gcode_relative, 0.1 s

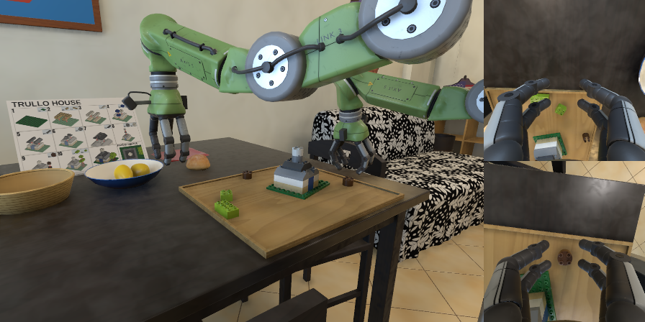R 355 -195 67, 3 -24 -97, -99 -15 0, 45, tips 18 -31 147, 18 30 147, -18 30 147, -18 -30 146. L 478 331 151, 0 0 -100, 100 1 0, 45, tips 19 31 147, 18 -30 147, -18 -30 147, -18 30 147. Base. Camera -137 540 303, 80 -54 -26, -56 -83 -1

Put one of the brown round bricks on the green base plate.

T1 G91 G1 X-0.1 Y0.0 Z-4.4 A0.0 B0.0 C0.0 S44.9
